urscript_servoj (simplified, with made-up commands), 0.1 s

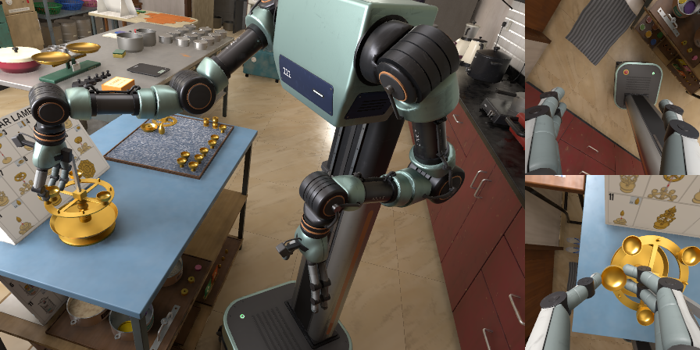R joints 48 -9 49 -13 -87 125, 685 -179 973, 18 -10 -98, -49 -87 0, 27, tips 0 -22 145, 12 22 147, -12 23 147. L joints -41 -1 140 0 -99 89, 203 238 911, 0 0 -100, -1 -100 0, 126, tips 0 75 145, 12 -74 147, -12 -74 147. Torso joints 836. Base. Camera 571 646 1526, -41 -73 -55, -90 43 10
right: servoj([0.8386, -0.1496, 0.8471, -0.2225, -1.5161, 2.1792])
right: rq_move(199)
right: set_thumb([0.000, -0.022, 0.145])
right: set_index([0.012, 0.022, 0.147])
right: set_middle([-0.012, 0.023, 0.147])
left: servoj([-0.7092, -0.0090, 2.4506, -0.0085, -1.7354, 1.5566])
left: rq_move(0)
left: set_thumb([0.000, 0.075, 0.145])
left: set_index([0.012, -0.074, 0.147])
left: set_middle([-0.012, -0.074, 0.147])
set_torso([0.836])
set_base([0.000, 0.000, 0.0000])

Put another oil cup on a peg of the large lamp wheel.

right: servoj([0.8229, -0.1510, 0.8086, -0.2300, -1.4675, 2.2100])
right: rq_move(229)
right: set_thumb([0.000, -0.014, 0.143])
right: set_index([0.012, 0.015, 0.145])
right: set_middle([-0.012, 0.016, 0.145])
left: servoj([-0.7077, -0.0073, 2.4492, -0.0068, -1.7357, 1.5581])
set_base([0.000, 0.000, 0.0002])
